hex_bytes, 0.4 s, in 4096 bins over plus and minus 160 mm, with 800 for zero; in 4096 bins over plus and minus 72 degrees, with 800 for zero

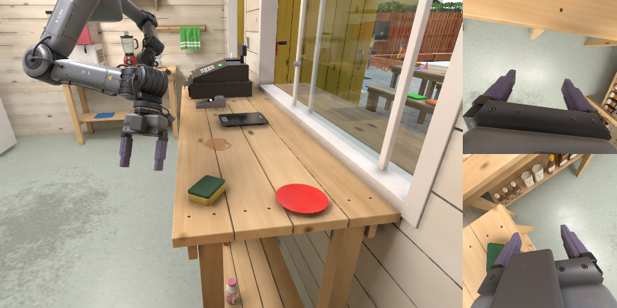R -226 307 596, -11 88 -47, -97 0 23, 82. L -373 336 1317, 15 98 -13, 6 -14 -99, 94. Base. Camera 1312, 0 43 90, 100 1 0

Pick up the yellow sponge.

8008008008008008001FA800800800800800800000AEF9B6855
